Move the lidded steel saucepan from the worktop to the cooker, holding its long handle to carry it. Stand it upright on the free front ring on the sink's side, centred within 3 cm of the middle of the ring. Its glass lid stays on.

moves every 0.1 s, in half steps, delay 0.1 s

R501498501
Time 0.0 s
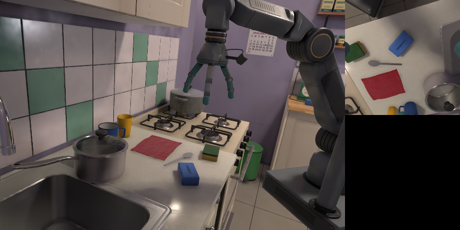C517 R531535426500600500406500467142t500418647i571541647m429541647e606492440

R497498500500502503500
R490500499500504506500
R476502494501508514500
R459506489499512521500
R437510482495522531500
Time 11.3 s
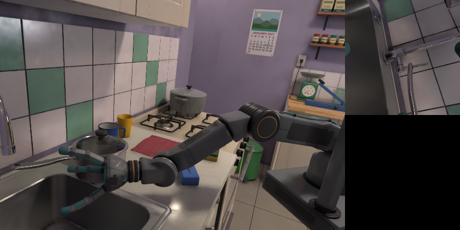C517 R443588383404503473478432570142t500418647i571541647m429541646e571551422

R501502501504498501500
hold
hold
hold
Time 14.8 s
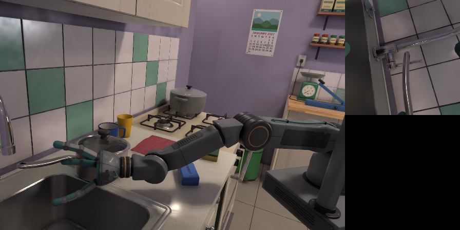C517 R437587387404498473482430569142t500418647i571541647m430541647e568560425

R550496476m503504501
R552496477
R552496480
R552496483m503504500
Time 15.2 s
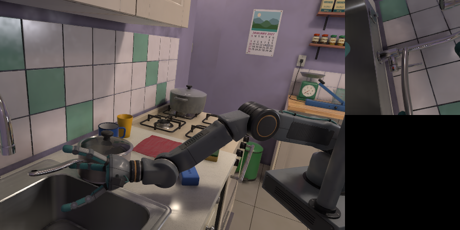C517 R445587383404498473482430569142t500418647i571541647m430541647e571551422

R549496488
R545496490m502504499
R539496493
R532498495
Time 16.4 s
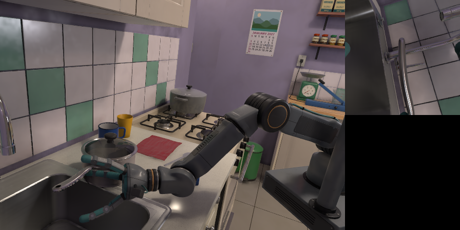C517 R456590380403498474483430570142t500418647i571541647m430545646e575542418

R518482495473518494500m499497500
R523476496466520493500
R521474501463522493500m499497501
R523472505460524490500
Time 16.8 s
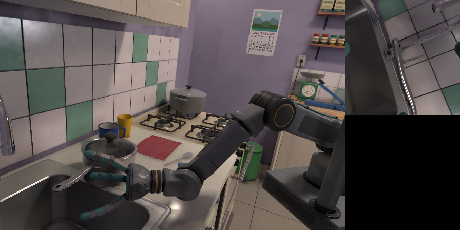C517 R458588380401498483488442581142t500418647i571541647m429542646e577540415

R522468509459526492500
R520466513457526490500
R519468518457526490500
R516468523457526490500
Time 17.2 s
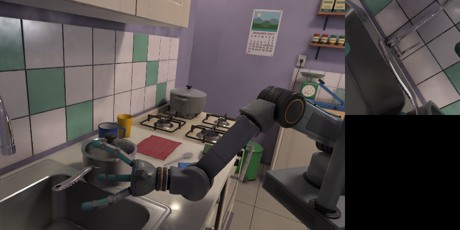C517 R462583381400501497497462593142t500418647i571541647m429541647e580535411

R515470525457526490500
R512470528459524492500
R510472531461524491500
R510474531466522493500
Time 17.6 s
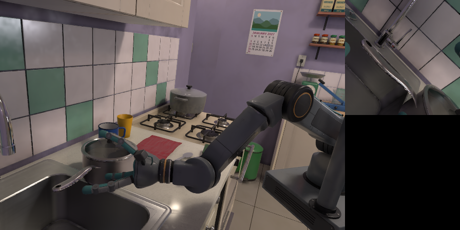C517 R464579385401507510509485598142t500418647i571541647m429541647e583530410

R508476529469520493500
R507482525474514495500
hold
R502494510493504499500
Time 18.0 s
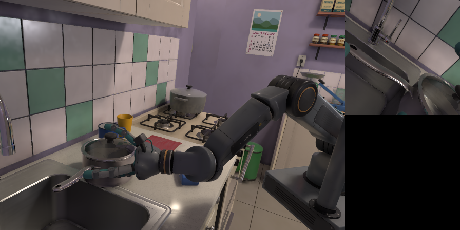C517 R465576390402513518518501598142t500418647i571541647m429541647e585527410

hold
hold
hold
R496502504500502500500
R486508506
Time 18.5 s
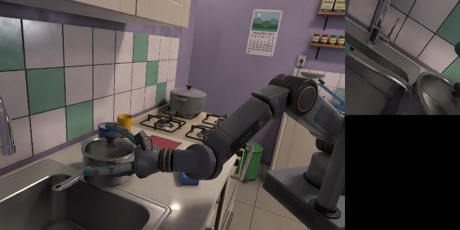C517 R465576390403514519519502598142t500418647i571541647m429541647e585526410

R469518510500506500500
R452528513500510500500
R434536518499510501500
R424542523499508501500
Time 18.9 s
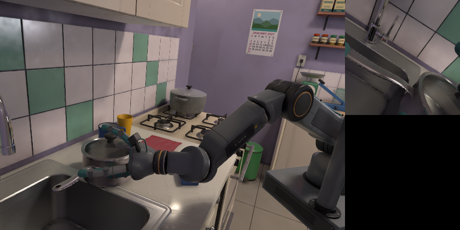C517 R461578391403514522522502597142t500418647i571541647m429541647e583532410

R426538524
R437528521500502500500
R454518514
R469510512
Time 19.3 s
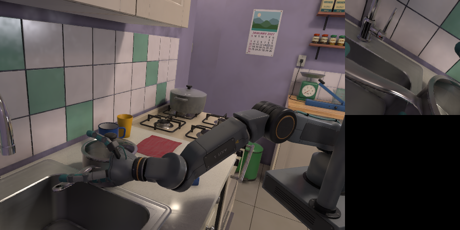C517 R449585394404514525526503597142t500418647i571541647m429541647e576548410

hold
R493500504
hold
hold
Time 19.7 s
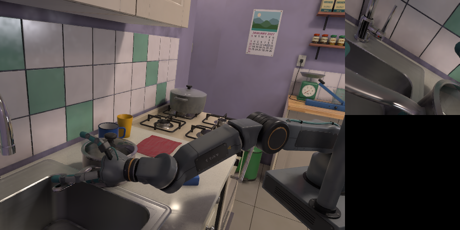C517 R445586396404514525526503597142t500418647i571541647m429541647e574556411

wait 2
Ri497498500m501500499
Ri485491505m515492505
Ri485491505m515492505
Ri485491504m515491504
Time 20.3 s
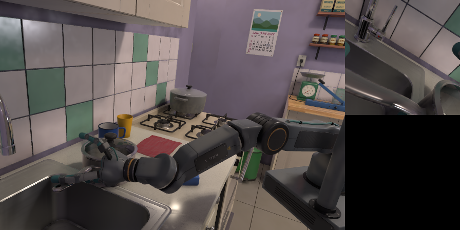C517 R444587396404514525526503597141t500418647i566538648m433539648e574556411

Ri484491503m515491503
Ri484491502m516491502
Ri484491501m516491501
Ri485491500m516491500
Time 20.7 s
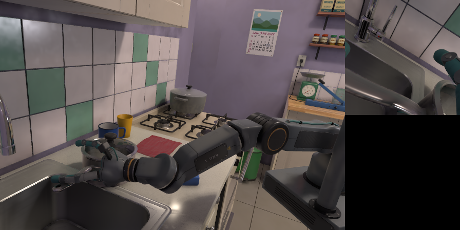C517 R444586396404514525526503597111t500418647i546526653m452527653e574556411

Ri485491499m515491499
Ri485491498m515491498
Ri485492497m515491497
Ri488494496m515492496
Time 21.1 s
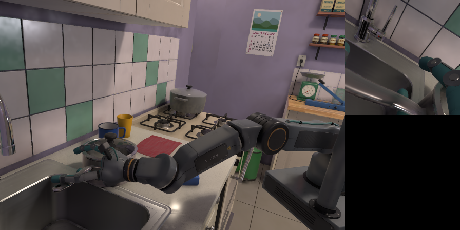C517 R444586396404514525526503597082t500418647i528516652m471516652e574556411

Ri492496497m514492495
Ri495497497m514492494
Rm514492493
R503492500504500498500i498499498m514493493
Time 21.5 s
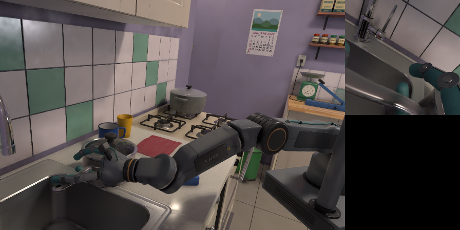C517 R444587396404514525526503597064t500418646i516509648m483509649e574556411

R503488500510500498500i499499499m514493493
R503484500517500497500m514495493
R503482503520500496500m515497494
R503480503521500498500
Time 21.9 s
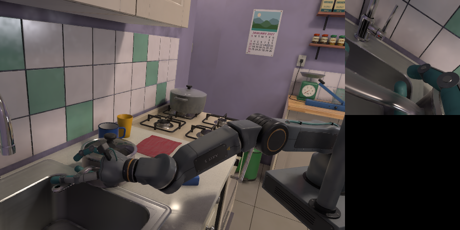C517 R444586396404514526526499597061t500417646i514508647m484505647e574557411

R504470504520500499500
R504456504515500498500
R506448503
R506448503510500495500
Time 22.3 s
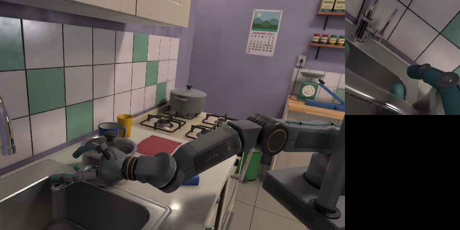C517 R444583396404512527526492596064t500418647i514508647m478504648e574556411

R506462503511500497500
R504474504511500497500
hold
hold
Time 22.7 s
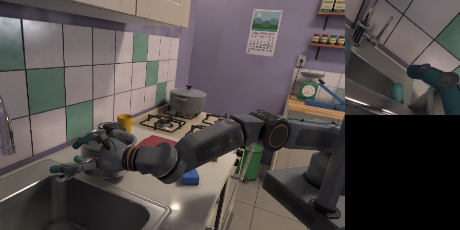C517 R444577396404512527526490596063t500419647i514508647m479503647e574553411

R506494503508500497500
hold
hold
hold
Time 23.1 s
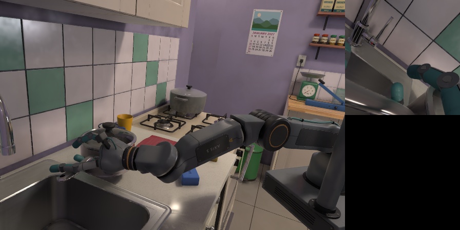C517 R444577396404512527526489596062t500419647i514508647m479503647e574553411

hold
hold
R507494504
R509494505
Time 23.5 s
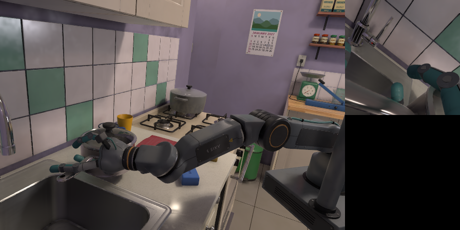C517 R444577396404512527526489596062t500419647i514508647m479503647e574553411

R509494505
R509494505508500497500
hold
hold
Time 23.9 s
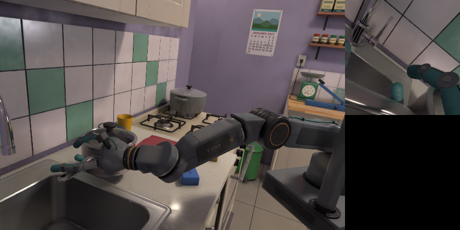C517 R444577396404512527526489596062t500419647i514508647m480503647e575552411

hold
R506488503
R504478504
R507462507
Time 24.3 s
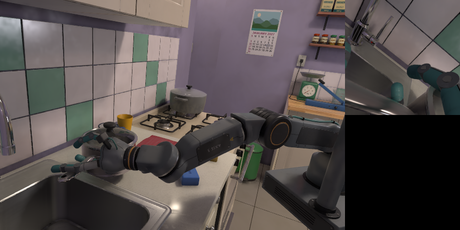C517 R444577396405512527526488596062t500419647i514508647m479503647e575552411

R510450512
R524444525507498496500
R538446538507496496500
R554456556507494496500
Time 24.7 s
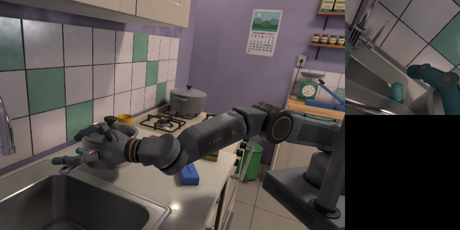C517 R445571397404512527526488596062t500419647i514508647m480503647e576546412

R568470571508492497500
R577484582506492497500
R584492589506490497500
R590496594506490497500
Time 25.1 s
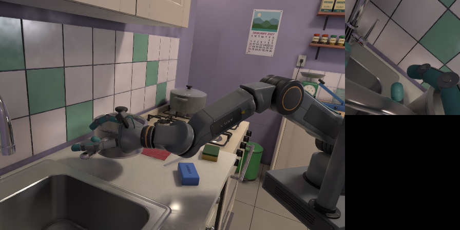C517 R454566406403512523522488597062t500419647i514508647m480503647e582526419

R594496598508490497500
R596496603508490497500
R597496604508490497500
R599496605507490498500
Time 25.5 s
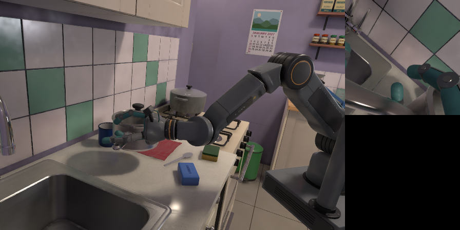C517 R468566421402512517516488598062t500419647i514508647m480503647e590510429

R599496605506490497500
R599496605507490498500
R599496605507490498500
R600496604507490498500
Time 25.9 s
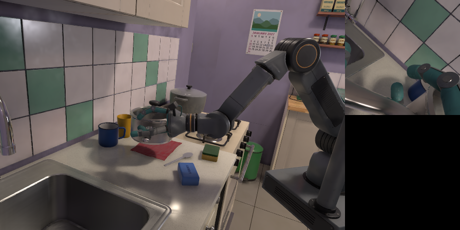C517 R483566437401513511510488599062t500419647i514508647m480502647e597499440

R600496604507490498500
R601496602507490498500
R601496602507490498500
R600496601508490500500
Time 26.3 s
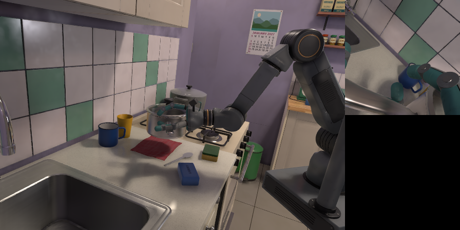C517 R499566453401513505504489599062t500419647i514508647m480503647e605492451

R600496601508492500500
R600496601508492500500
R601496600508492500500
R604496600508492500500
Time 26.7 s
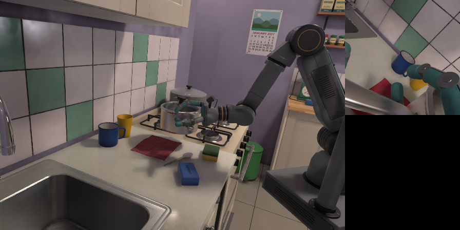C517 R515566469401513500498489599062t500419647i514508647m480502647e613488462

R604496600508492500500
R604496600508492500500
R604496600508492500500
R604496600508492500500
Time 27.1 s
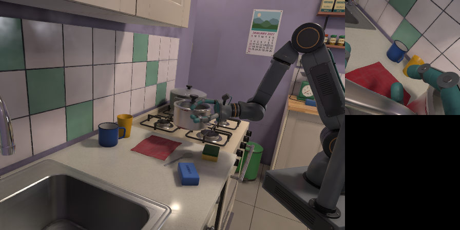C517 R531567484401513495493489599062t500419647i514508647m480502647e621486473

R605496598508492500500
R604498597508492500500
R603502595508490500500
R595512589508492500500
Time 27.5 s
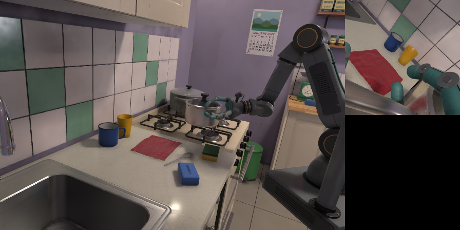C517 R548567499401513490488489599062t500419647i514508647m480502647e630485484

R584522580508494500500
R562532563508496500500
R543540545
R524536527
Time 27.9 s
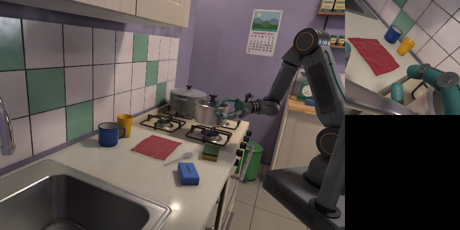C517 R562570512402514486484489598062t500419647i514508647m480502647e637488496

R513528512
R506514505
hold
hold
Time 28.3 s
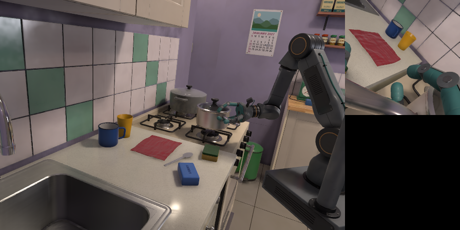C517 R565576515402514485484489598062t500419647i514508647m480502647e637492502

R501496499509500503500
hold
hold
hold
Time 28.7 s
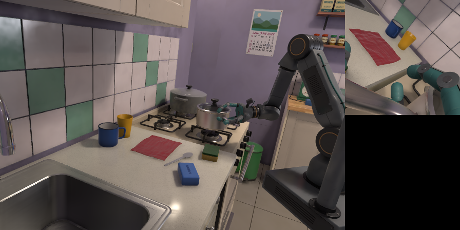C517 R564576515402513485484488598062t500419647i514508647m480502647e637493503

R503494500507500501500
hold
hold
R503502500
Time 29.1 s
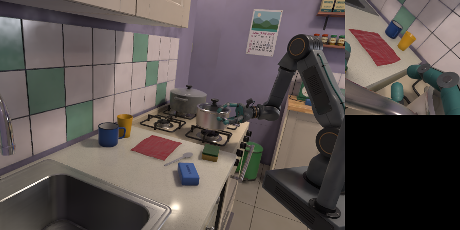C517 R564576515402513485484488598062t500419647i514508647m480502647e637493503

R501512499
R500520500509500503500
R499524499506500503500
R499520499500500500500
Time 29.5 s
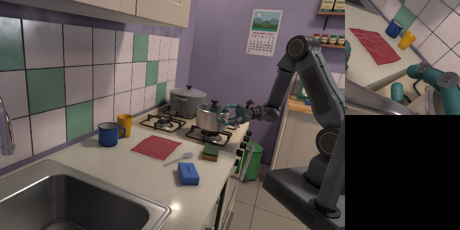C517 R564578515402512485484488598062t500419647i514508647m480502647e636495505

R501514499494500497500
R501508501488500495500
R503504500487500493500
R503502500490500496500
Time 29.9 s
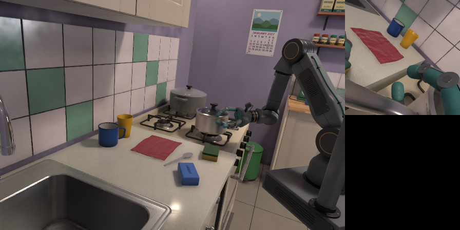C517 R564582515402512485484493598061t500419647i514508647m482503647e634497508

hold
hold
hold
hold
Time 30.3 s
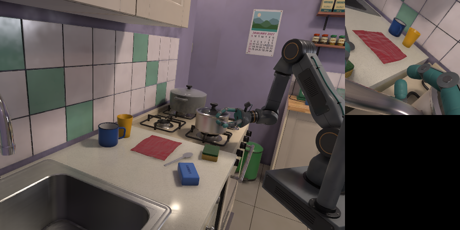C517 R564582515402513484484499599057t500418647i514508647m488504646e634498508

R500498500496500499500m506500498
Rm501500500
Rt500498500i502501500m498501500
R503496500t500496499i504502500m496502500
R506496500t500494499i514508500m487510500
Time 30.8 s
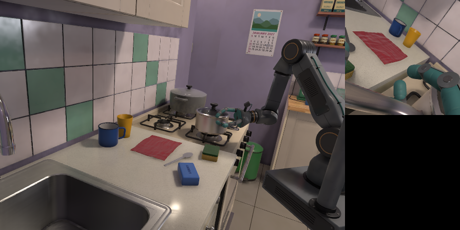C517 R564582515402513483483502599061t500417647i514508647m485504646e634498509

R510494501t500498499i533519500m464525498
R517492502t500501500i549529500m444538496
R527490503t500503501i540523500m454529498
R541484506t500503501i525514498m479514499
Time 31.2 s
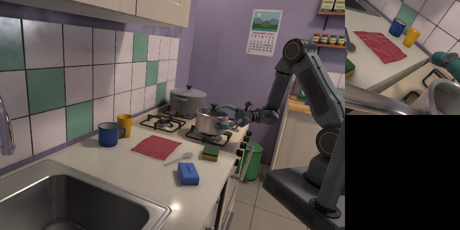C517 R565582515402513484484501599128t500414646i554531649m441534647e635497508

R555474508i511506498m495503500
R568460512t500502500
R575448513
R568440512
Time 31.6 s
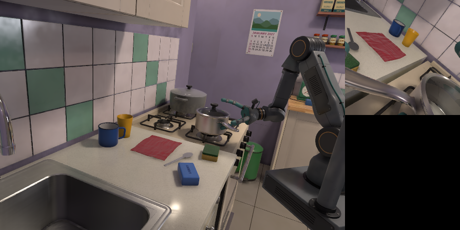C517 R574578517402513484484501599142t500418647i571541647m428541646e641494507

R555442508m501500500
R538452506500500500500
R524466503
R513480504
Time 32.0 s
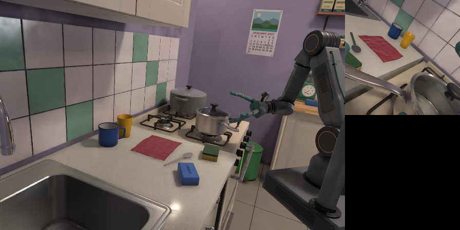C517 R583569518402513484484501599142t500418647i572541647m429541646e650488500

hold
hold
hold
hold
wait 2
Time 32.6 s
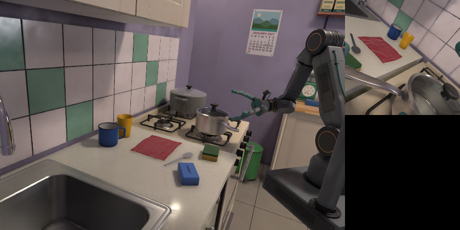C517 R584567519402513484484501599142t500418647i572541647m429541646e652487499

R498500496
hold
hold
R499498499
hold
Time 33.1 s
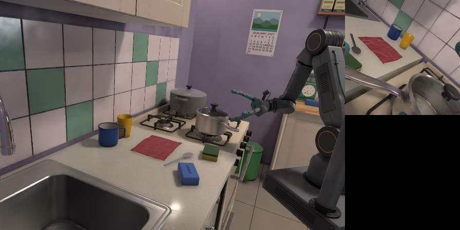C517 R583568518402513484484501599142t500418647i572541647m429541646e652487499

hold
hold
hold
hold
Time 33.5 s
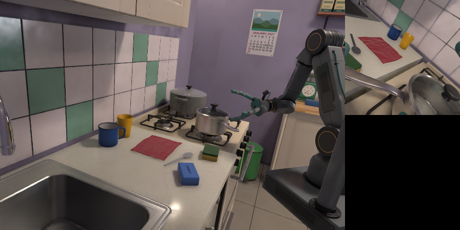C517 R583567518402513484484501599142t500418647i572541647m429541646e651487498

hold
hold
hold
hold
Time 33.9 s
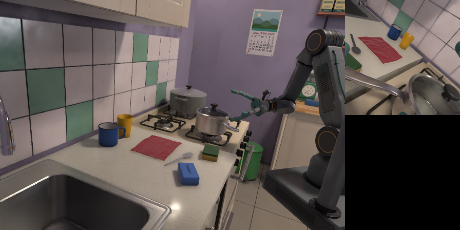C517 R583567518402513484484501599142t500418647i572541647m429541646e651487498

done
